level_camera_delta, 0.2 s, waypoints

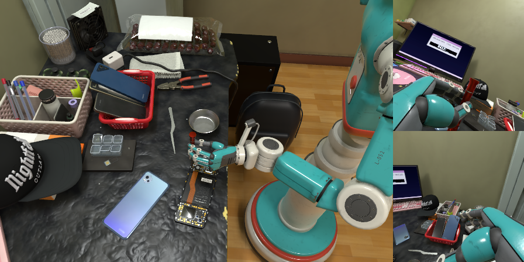R 66 287 687, -17 61 -77, -98 -5 17, 63, tips 10 -8 81, 14 69 82, 3 70 83, -8 70 80, -19 69 68. L 6 526 362, -87 4 49, 48 28 83, 6, tips 13 -26 81, 13 -42 84, 2 -40 83, -8 -38 80, -14 -26 40. Camera 632, 2 80 60, 100 -2 0

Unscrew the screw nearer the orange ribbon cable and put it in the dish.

R500500500 L500500498500541500494t499487494i500511497m500505498r500501500l501500500
